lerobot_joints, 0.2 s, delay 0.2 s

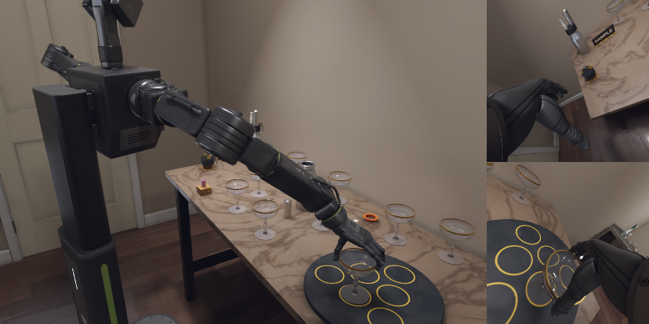R joints 92 102 -130 91 31 -40 97, 309 -680 124, 3 -8 -100, 43 -90 8, 81, tips 5 -12 101, 20 91 102, 2 92 102, -14 88 100, -25 97 79. L joints 20 108 -51 127 52 -27 54, 390 414 232, 0 0 -100, -100 0 0, 81, tips 13 10 103, 18 -89 104, 3 -90 105, -11 -90 102, -24 -88 86. Torso joints 833. Base. Camera -412 -1035 675, 64 68 -35, 72 -69 -2
{"right_j1.pos": 91.5, "right_j2.pos": 101.9, "right_j3.pos": -129.8, "right_j4.pos": 91.1, "right_j5.pos": 31.0, "right_j6.pos": -40.0, "right_j7.pos": 96.6, "right_grip.pos": 100, "right_thumb_x.pos": 4.6, "right_thumb_y.pos": -12.3, "right_thumb_z.pos": 101.1, "right_index_x.pos": 20.0, "right_index_y.pos": 91.2, "right_index_z.pos": 102.1, "right_middle_x.pos": 2.2, "right_middle_y.pos": 91.7, "right_middle_z.pos": 101.9, "right_ring_x.pos": -14.0, "right_ring_y.pos": 87.9, "right_ring_z.pos": 99.9, "right_little_x.pos": -24.9, "right_little_y.pos": 96.8, "right_little_z.pos": 78.9, "left_j1.pos": 20.4, "left_j2.pos": 108.2, "left_j3.pos": -50.5, "left_j4.pos": 126.6, "left_j5.pos": 51.6, "left_j6.pos": -27.3, "left_j7.pos": 54.0, "left_grip.pos": 100, "left_thumb_x.pos": 12.6, "left_thumb_y.pos": 10.4, "left_thumb_z.pos": 103.3, "left_index_x.pos": 17.7, "left_index_y.pos": -89.0, "left_index_z.pos": 104.3, "left_middle_x.pos": 3.4, "left_middle_y.pos": -89.5, "left_middle_z.pos": 105.2, "left_ring_x.pos": -10.6, "left_ring_y.pos": -90.1, "left_ring_z.pos": 102.1, "left_little_x.pos": -23.7, "left_little_y.pos": -87.9, "left_little_z.pos": 85.7, "t1.pos": 833.2, "forward.pos": 0.0, "left.pos": 0.0, "turn_left.pos": 0.0}

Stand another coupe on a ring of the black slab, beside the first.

{"right_j1.pos": 90.2, "right_j2.pos": 108.8, "right_j3.pos": -117.1, "right_j4.pos": 105.0, "right_j5.pos": 34.8, "right_j6.pos": -49.1, "right_j7.pos": 84.2, "right_grip.pos": 100, "right_thumb_x.pos": 9.6, "right_thumb_y.pos": -20.0, "right_thumb_z.pos": 98.3, "right_index_x.pos": 18.1, "right_index_y.pos": 97.8, "right_index_z.pos": 99.0, "right_middle_x.pos": 3.2, "right_middle_y.pos": 98.9, "right_middle_z.pos": 99.5, "right_ring_x.pos": -12.8, "right_ring_y.pos": 100.4, "right_ring_z.pos": 95.9, "right_little_x.pos": -23.7, "right_little_y.pos": 98.8, "right_little_z.pos": 77.2, "left_j1.pos": 20.4, "left_j2.pos": 108.2, "left_j3.pos": -50.5, "left_j4.pos": 126.5, "left_j5.pos": 51.7, "left_j6.pos": -27.4, "left_j7.pos": 54.0, "left_grip.pos": 100, "left_thumb_x.pos": 12.6, "left_thumb_y.pos": 10.4, "left_thumb_z.pos": 103.3, "left_index_x.pos": 17.7, "left_index_y.pos": -89.0, "left_index_z.pos": 104.3, "left_middle_x.pos": 3.4, "left_middle_y.pos": -89.5, "left_middle_z.pos": 105.2, "left_ring_x.pos": -10.6, "left_ring_y.pos": -90.1, "left_ring_z.pos": 102.1, "left_little_x.pos": -23.7, "left_little_y.pos": -87.9, "left_little_z.pos": 85.7, "t1.pos": 833.3, "forward.pos": 0.1, "left.pos": 0.0, "turn_left.pos": 0.0}
